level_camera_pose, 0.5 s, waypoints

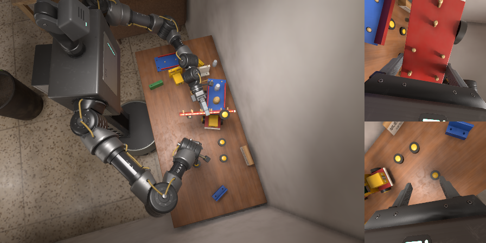R 92 1116 91, 34 94 -7, -25 2 -97, 70. L 128 1049 312, 37 33 -87, 3 -94 -34, 100. Camera 1310, 0 97 24, 100 0 0
R523779273534594493475502403070 L532762328537533413503406466100

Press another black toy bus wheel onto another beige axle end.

R520815264537593493481500402070 L532762328537533413503406466090
